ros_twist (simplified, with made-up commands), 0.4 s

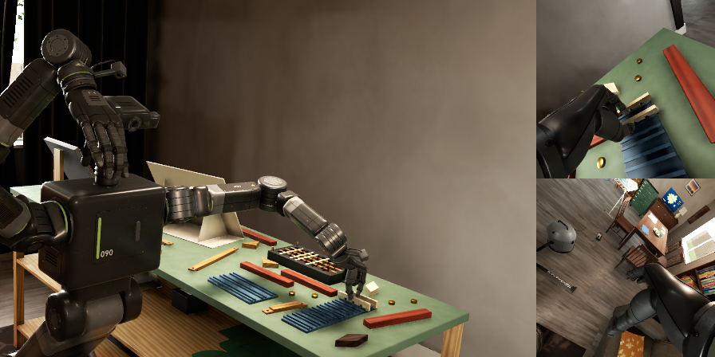R 422 -272 1362, 0 0 -100, 100 0 0, 96, tips 15 -12 123, 21 106 124, 4 106 125, -13 107 122, -28 104 102. L 420 604 903, 1 8 -100, -4 -100 -8, 8, tips 15 -30 125, 15 -63 126, 6 -44 74, -10 -40 66, -22 -39 59. Base. Camera 1371 -877 1572, -66 73 -19, 73 68 7

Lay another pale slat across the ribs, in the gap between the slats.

right_twist: {linear: {x: 0.000, y: 0.000, z: 0.000}, angular: {x: 0.00, y: 0.00, z: 0.00}}
right_gripper: {position: 0.096}
right_thumb: {thumb_x: 0.000, thumb_y: 0.000, thumb_z: 0.000}
right_index: {index_x: 0.000, index_y: 0.000, index_z: 0.000}
right_middle: {middle_x: 0.000, middle_y: 0.000, middle_z: 0.000}
right_ring: {ring_x: 0.000, ring_y: 0.000, ring_z: 0.000}
right_little: {little_x: 0.000, little_y: 0.000, little_z: 0.000}
left_twist: {linear: {x: 0.000, y: 0.000, z: -0.011}, angular: {x: 0.00, y: 0.00, z: 0.00}}
left_gripper: {position: 0.008}
left_thumb: {thumb_x: 0.000, thumb_y: 0.000, thumb_z: 0.000}
left_index: {index_x: 0.000, index_y: 0.000, index_z: 0.000}
left_middle: {middle_x: 0.000, middle_y: 0.000, middle_z: 0.000}
left_ring: {ring_x: 0.000, ring_y: 0.000, ring_z: 0.000}
left_little: {little_x: 0.000, little_y: 0.000, little_z: 0.000}
cmd_vel: {linear: {x: 0.000, y: 0.000}, angular: {z: 0.000}}
